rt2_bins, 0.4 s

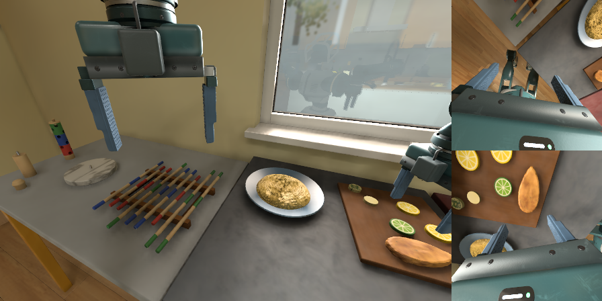R 306 -458 139, 0 1 -100, -99 12 0, 82. L 352 16 318, 0 0 -100, 0 -100 0, 110. Base. Camera 119 -19 409, 87 -18 -45, -21 -98 0

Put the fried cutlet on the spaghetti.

0 116 106 89 128 127 67 65 128 128 128 128 128 128 0 128 128 128
